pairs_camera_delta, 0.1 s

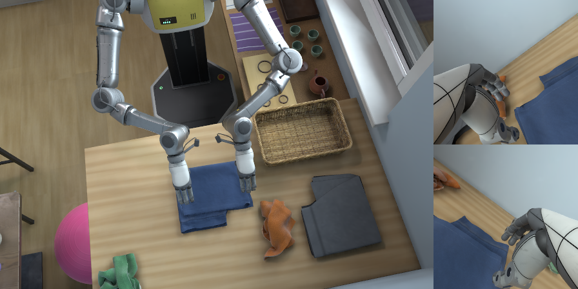R -111 183 1476, 8 61 79, 16 77 -61, 59, tips 12 13 134, 25 89 136, 6 89 135, -11 89 131. L 104 144 1483, 8 60 79, -17 -78 61, 59, tips 12 -13 134, 25 -89 135, 7 -88 135, -11 -89 131. Base. Camera 1534, -4 -38 -92

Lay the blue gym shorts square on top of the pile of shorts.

R: position x=-13 y=-40 z=+16 rotation rx=-0.2 ry=-0.1 rz=+0.0 grip=-1 thumb thumb_x=+1 thumb_y=+1 thumb_z=+0 index index_x=+0 index_y=+0 index_z=+0 middle middle_x=+0 middle_y=+0 middle_z=+0 ring ring_x=+0 ring_y=+0 ring_z=+0 | L: position x=-4 y=-42 z=+17 rotation rx=-0.5 ry=+0.2 rz=-0.1 grip=+1 thumb thumb_x=+0 thumb_y=+0 thumb_z=+0 index index_x=+0 index_y=+0 index_z=+0 middle middle_x=+0 middle_y=+0 middle_z=+0 ring ring_x=+0 ring_y=+0 ring_z=+0 | base forward=+0 left=+0 turn_left=+0.0
